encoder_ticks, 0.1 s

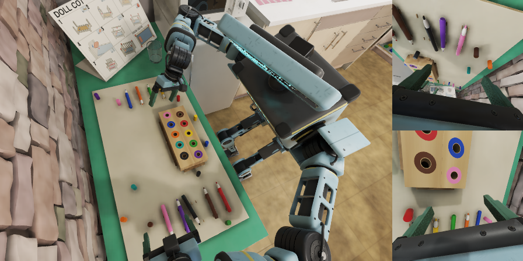R joints 140 57 -90 125 80 -78 -41, 525 -214 82, 44 14 -89, 83 32 46, 110. L joints 129 40 -71 55 118 -94 111, 662 267 133, 0 -65 -76, 100 0 0, 110. Torso joints 234. Base. Camera 640 279 719, -27 -41 -87, -91 39 10
3638,2698,1027,3471,2963,1163,1580,110,3512,2502,1243,2675,3392,977,3314,110,234,0,0,2048

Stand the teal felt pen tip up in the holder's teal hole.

3713,2645,952,3448,3019,1051,1643,110,3513,2502,1245,2676,3392,976,3315,110,234,0,0,2048
